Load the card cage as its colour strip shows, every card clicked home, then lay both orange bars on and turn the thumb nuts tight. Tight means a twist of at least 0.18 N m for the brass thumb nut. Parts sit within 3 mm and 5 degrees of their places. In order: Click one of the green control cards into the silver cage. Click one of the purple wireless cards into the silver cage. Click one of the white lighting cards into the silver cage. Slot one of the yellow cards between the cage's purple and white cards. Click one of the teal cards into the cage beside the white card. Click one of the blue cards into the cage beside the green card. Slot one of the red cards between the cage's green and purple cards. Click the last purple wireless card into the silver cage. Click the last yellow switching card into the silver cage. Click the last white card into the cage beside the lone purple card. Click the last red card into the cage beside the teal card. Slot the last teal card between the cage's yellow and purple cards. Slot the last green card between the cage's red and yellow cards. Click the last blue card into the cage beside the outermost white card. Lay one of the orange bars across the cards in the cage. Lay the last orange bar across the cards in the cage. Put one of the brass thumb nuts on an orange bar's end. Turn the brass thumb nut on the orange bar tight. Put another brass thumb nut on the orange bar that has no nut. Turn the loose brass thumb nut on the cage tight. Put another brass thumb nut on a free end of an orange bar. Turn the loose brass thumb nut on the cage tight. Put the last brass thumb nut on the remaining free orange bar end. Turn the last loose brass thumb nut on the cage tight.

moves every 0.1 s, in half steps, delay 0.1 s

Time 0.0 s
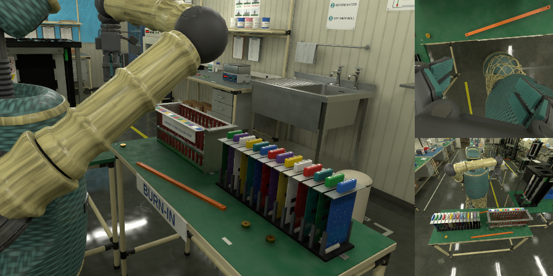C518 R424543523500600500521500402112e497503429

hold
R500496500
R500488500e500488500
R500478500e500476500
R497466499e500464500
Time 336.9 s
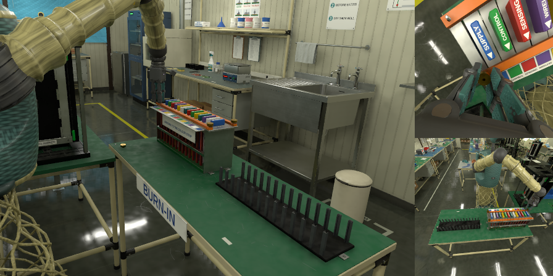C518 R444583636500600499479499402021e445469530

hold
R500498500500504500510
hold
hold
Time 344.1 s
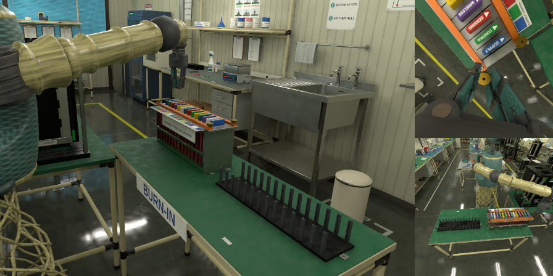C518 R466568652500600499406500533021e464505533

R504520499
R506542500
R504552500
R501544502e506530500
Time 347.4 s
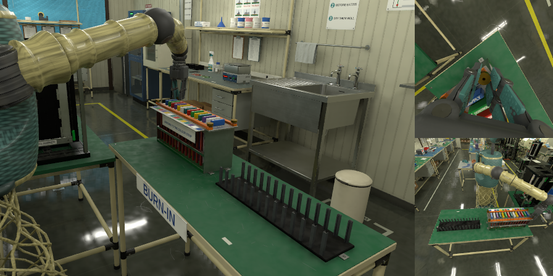C518 R467582652500600499591500458021e458499535

R499502503500608500500
R499502503500608500500e484486508
R499502503500608500500
R499500503500610500500e485488510
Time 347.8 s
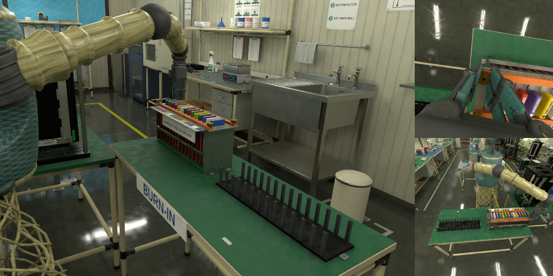C518 R467582652500600499533499405021e456496536

R499500503500610500500
R499500503500610500500
R499500503500610500500e482488509
R497500503500606500500
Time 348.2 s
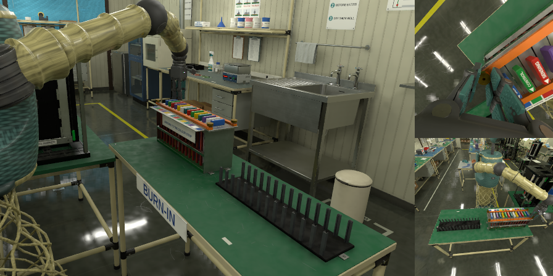C518 R467582652500600499454499411021e452492538

R497500503500596500500
R497500503500584500500
R497500503500564500500
R497500503500544500500
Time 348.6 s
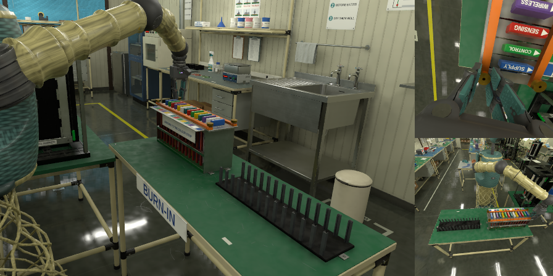C518 R468582652500600499407499463021e448489539

R497500503500522500500
hold
hold
R497500503500500500511
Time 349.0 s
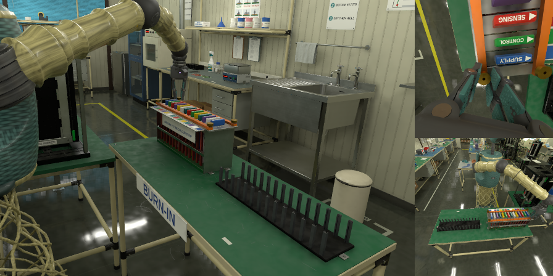C518 R468582652500600499402500482021e446488540

hold
hold
hold
R502496499
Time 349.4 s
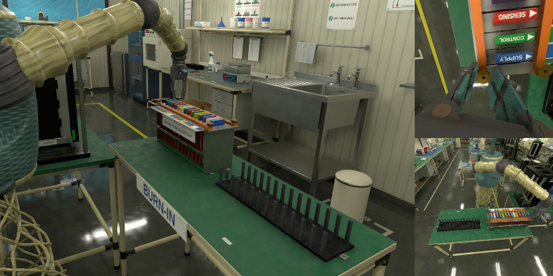C518 R467582652500600499402500482032e446488540

R500488500
R500482500500492500500
R497486499500472500500
R499496498500446500500
